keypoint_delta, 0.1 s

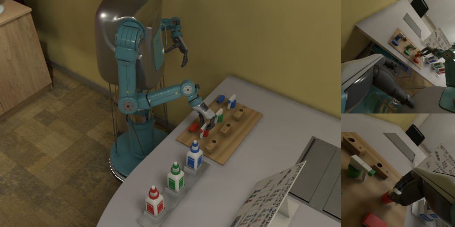R 163 1201 1177, 0 100 0, 81 0 -59, 10, tips 15 33 124, 21 57 125, 4 58 125. L 17 1097 1598, -46 22 -86, -77 -58 27, 96, tips 15 12 123, 21 -106 124, 4 -106 125. Base. Camera 1281, -1 69 72, 100 1 0

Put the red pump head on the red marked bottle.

R499477498509500494493500505t501511496i500493498m499497499 L500500500 B500500500
